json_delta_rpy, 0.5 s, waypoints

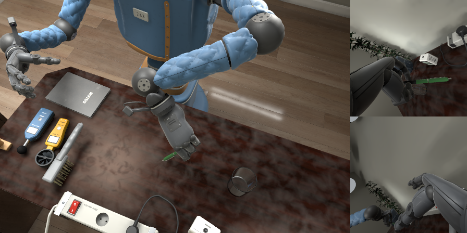R 579 -149 1055, -5 100 4, 97 4 24, 96, tips 17 -13 122, 29 106 124, 6 107 125, -18 107 121. L 600 295 957, -15 44 -88, -73 -65 -21, 0, tips 18 -34 107, 25 -54 109, 6 -44 67, -13 -42 60. Camera 881 339 1613, -48 -15 -87, -35 93 3

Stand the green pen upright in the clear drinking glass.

{"right": {"position": {"x": -0.3, "y": 0.0, "z": 0.2}, "rotation": {"roll": 0.0, "pitch": -0.1, "yaw": 0.0}}, "left": {"position": {"x": -12.7, "y": 116.6, "z": 18.7}, "rotation": {"roll": 14.0, "pitch": 7.9, "yaw": -1.9}, "thumb": {"thumb_x": 0.6, "thumb_y": -2.7, "thumb_z": -1.3}, "index": {"index_x": 0.0, "index_y": 2.4, "index_z": -1.5}, "middle": {"middle_x": 0.0, "middle_y": 0.0, "middle_z": 0.1}, "ring": {"ring_x": 0.0, "ring_y": 0.0, "ring_z": 0.1}}}
